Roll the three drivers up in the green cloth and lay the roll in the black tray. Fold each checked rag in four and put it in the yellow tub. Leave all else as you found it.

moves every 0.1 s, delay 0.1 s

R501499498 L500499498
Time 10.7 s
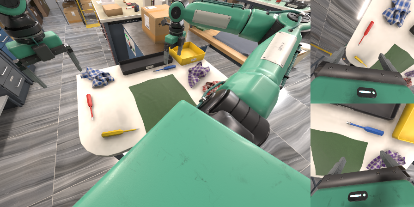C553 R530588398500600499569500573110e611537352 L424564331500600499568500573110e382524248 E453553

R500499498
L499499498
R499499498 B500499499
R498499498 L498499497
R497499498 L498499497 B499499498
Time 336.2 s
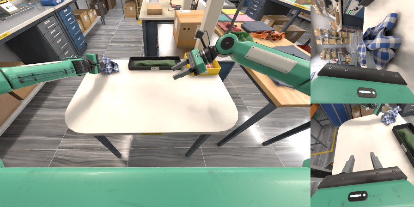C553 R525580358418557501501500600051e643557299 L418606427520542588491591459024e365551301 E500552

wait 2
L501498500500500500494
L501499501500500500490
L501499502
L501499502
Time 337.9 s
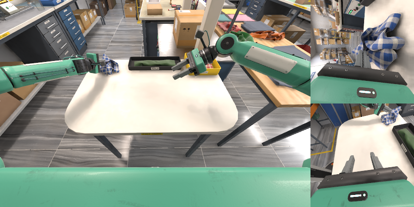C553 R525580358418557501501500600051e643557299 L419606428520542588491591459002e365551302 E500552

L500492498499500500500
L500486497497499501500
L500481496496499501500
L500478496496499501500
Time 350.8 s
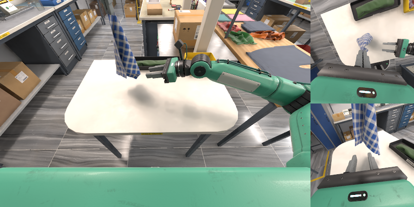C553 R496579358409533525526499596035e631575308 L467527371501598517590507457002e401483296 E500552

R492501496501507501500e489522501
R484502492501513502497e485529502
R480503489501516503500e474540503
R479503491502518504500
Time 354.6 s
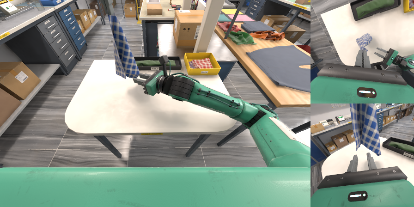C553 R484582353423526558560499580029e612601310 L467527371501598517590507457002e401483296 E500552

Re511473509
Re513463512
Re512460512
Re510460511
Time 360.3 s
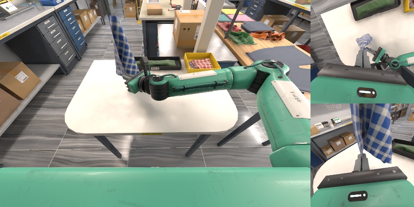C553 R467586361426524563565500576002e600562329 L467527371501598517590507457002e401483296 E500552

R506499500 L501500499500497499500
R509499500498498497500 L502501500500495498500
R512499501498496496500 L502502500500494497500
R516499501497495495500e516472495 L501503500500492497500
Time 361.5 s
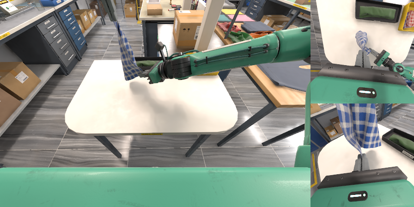C553 R488585364424551541547500588002e613520318 L469532373510598517599491495002e399484296 E500552

R519495503497494491500 L502504502498487493500
R520494504497494490500 L501506501497485492500e492512508
R522491506497494489500e447429470 L502507501497484491500e490515509
R520490505498494490500e466457478 L501505501497486491500e493510505
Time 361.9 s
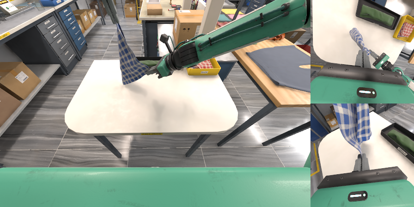C553 R497582367429562532539498592002e597490307 L470535375517597516597480517002e397488298 E500552

R518493502498495491500e488482489 L502504501498488493500e496505503
R518495503498496492500e500495495 L504503502498488494500e497504502
R518495503498496492500e502497496 L504504502498488494500e498503502
R516493503498495492500e502498497 L502504501498488493500
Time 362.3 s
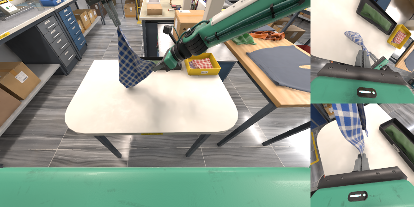C553 R505580368435572525532497595002e595485302 L471537376524596516589472535002e394489298 E500552

R512494502498496494500e501499498 L501502500498491494500
R508496501499498496500 L500500499499494496500e497507505
R504498500 L501500500
L501500499500499500500
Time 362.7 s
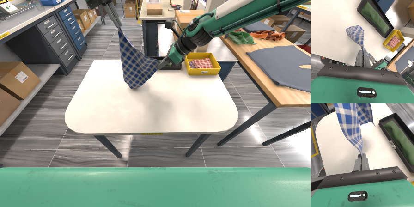C553 R509578369439577521529496596002e595483301 L471538376528595517584467544002e393491298 E500552

hold
hold
hold
hold
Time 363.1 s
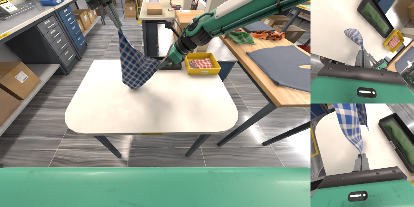C553 R509578369439577521529496596002e595483301 L471538376528595516584468544002e393491298 E500552

L500499499
R499499499
hold
hold
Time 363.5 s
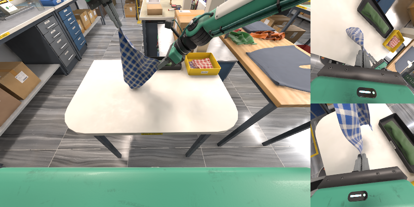C553 R508578369439577521529496596002e595483301 L471538376528595516584468544002e393491298 E500552

hold
hold
R503497500500499499500e502503502 L500500499499498499500
R506495501500498497500e502502501 L501501500498495497500
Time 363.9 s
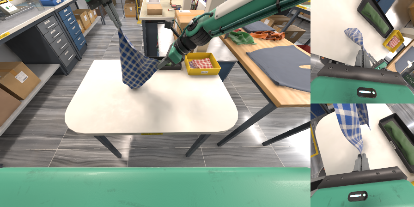C553 R509578369440577521528496596002e595483301 L471538376528595516583468545002e393491298 E500552

R510493502500497494500e501499499 L502502500497492495500
R513491503501497492500e499497498 L502503501496490493500
R515488504501496491500e498496497 L502505501494487491500e491516508
R517487505500495490500e497496496 L502506501494485490500e489519509
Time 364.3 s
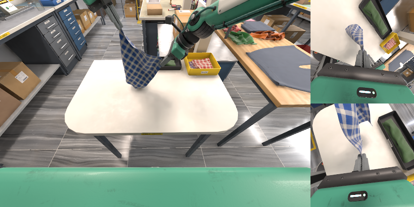C553 R514574371447583519523493597002e595481299 L472540377535593515572464559002e390494299 E500552

R518487506500495489500e495496497 L502506502494485490500
R517486506501495489500e495496498 L503505502494485490500
R515485505501495489500e497498500 L503505501494486491500
R513486504500496491500e499501502 L502505501494488492500
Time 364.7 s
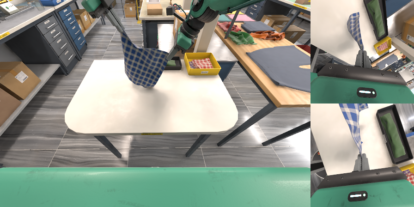C553 R521569374460590516515489598002e594479297 L473543378544589515552461576002e387498300 E500552

R511488504500497492500e499502502 L502504502494489492500e495513506
R509488504501498493500e498501501 L502504502494490493500e493517508
R508488504501498493500e498501502 L502504501494491494500e495514507
R508488504501498493500e500503504 L502503500493491493500
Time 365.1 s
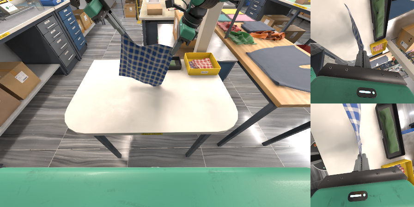C553 R525564376470594515510488599002e594479296 L473545380551585514536465586002e384503301 E500552

R508488503502498493500e501505505 L503503500493491493500
R507487504502498493500e501505505 L502503501493490493500
R507487504501498493500e499504505 L502503501494491494500
R507487504501499493500e497502505 L501504501494491494500e496511505
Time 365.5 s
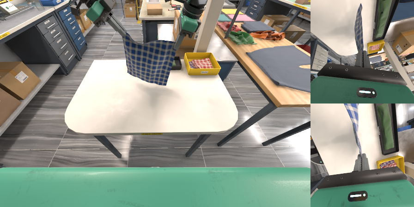C553 R528558378479597516506485599002e595480297 L474547380557581512520471594002e382505302 E500552

R506488503501499494500e496502504 L502504501494492494500e495516506
R505489503501498494500e496502504 L502503500494492494500e496513505
R505490502501498495500e497503505 L502502500495493495500
R505490502501499496500e498503505 L501501500496494496500
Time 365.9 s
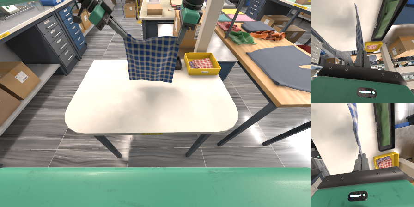C553 R530554380487598516503484599002e594480298 L475549381562577512507479597002e380510302 E500552

R504492501501499497500e500505505 L501502500497496497500
R503494501501499497500e500506506 L501501500497497498500
Re502506506 L501500500498497499500
R502498500500500499500
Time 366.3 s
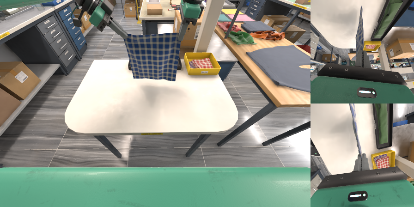C553 R531552381491598517501483599002e595481299 L475549382564576512501483598002e380510303 E500552

Re502505505 L501499498
hold
hold
hold
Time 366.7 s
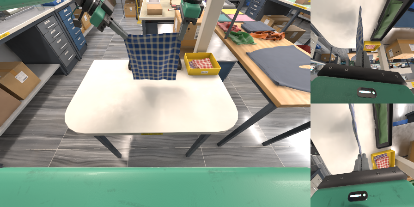C553 R532552381492598517501483599002e595482300 L475550381564576513501483598002e379510302 E500552

hold
hold
L502499499
R501499498
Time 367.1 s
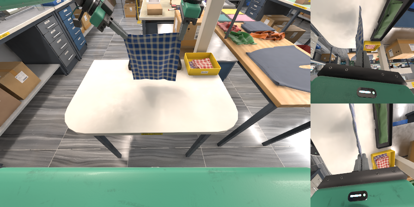C553 R532552381492598517501483599002e595482300 L475550382564576513501483598002e380510303 E500552

hold
hold
R501499499
hold
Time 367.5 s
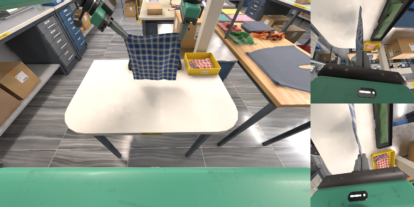C553 R532552381492598517501483599002e595482299 L475550382564576513501483598002e380510303 E500552

hold
hold
hold
hold
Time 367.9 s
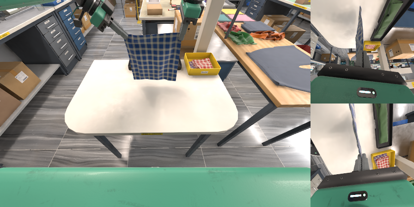C553 R532552381492598517501483599002e595482299 L475550382564576513501483598002e380510303 E500552

hold
hold
hold
hold
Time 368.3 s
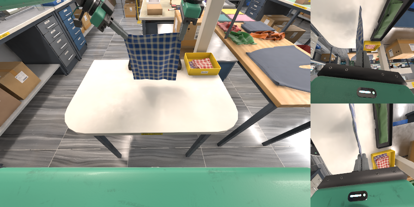C553 R532552381492598517501483599002e595482299 L475550382564576513501483598002e380510303 E500552

hold
hold
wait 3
R501501498 L501501498
R501504496e505507506 L501504496
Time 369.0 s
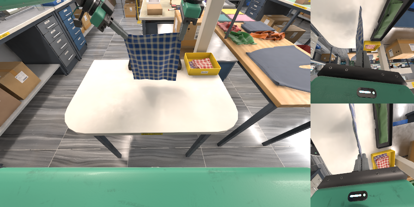C553 R532552381492598517501483599002e595482299 L475550382564576513501483598002e380510303 E500552

R500508494e510512508 L501508494
R500511493e512515509 L501511493
R501515491e512515509 L501514491
R501515490e510511506 L501515490500500499500
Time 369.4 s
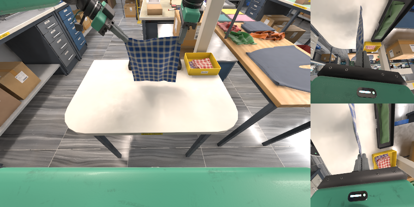C553 R532556379492598517501483599002e601487302 L475554379564576513501483598002e378512302 E500552

R500516489 L501515489
R500515489 L500515488
R500514488 L500514487
R500514487501500500500 L501514487501500500500
